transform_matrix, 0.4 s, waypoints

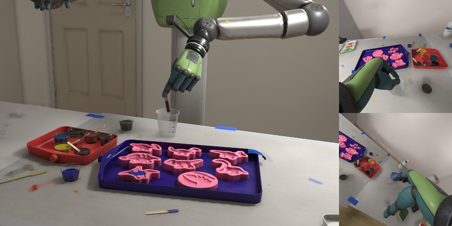R 573 -165 345, 0 0 -100, 98 20 0, 96, tips 15 -12 123, 21 106 124, 4 106 125, -13 107 122, -28 104 102. L 553 196 125, 24 -44 -87, -88 -48 0, 0, tips 15 -40 125, 16 -52 126, 6 -45 65, -10 -41 58, -22 -41 53. Camera 1494 709 400, -84 -45 -30, -48 88 2
right matrix: -0.198 0.980 0.000 0.573 0.980 0.198 0.000 -0.165 0.000 0.000 -1.000 0.345; gripper: 0.096; thumb: 0.015 -0.012 0.123; index: 0.021 0.106 0.124; middle: 0.004 0.106 0.125; ring: -0.013 0.107 0.122; little: -0.028 0.104 0.102
left matrix: 0.412 -0.879 0.240 0.553 -0.761 -0.477 -0.440 0.196 0.501 -0.001 -0.866 0.125; gripper: 0.000; thumb: 0.015 -0.040 0.125; index: 0.016 -0.052 0.126; middle: 0.006 -0.045 0.065; ring: -0.010 -0.041 0.058; little: -0.022 -0.041 0.053

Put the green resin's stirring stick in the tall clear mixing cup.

left matrix: 0.412 -0.879 0.239 0.551 -0.761 -0.476 -0.440 0.196 0.501 -0.001 -0.865 0.083; thumb: 0.016 -0.048 0.122; index: 0.018 -0.045 0.123; little: -0.021 -0.041 0.052
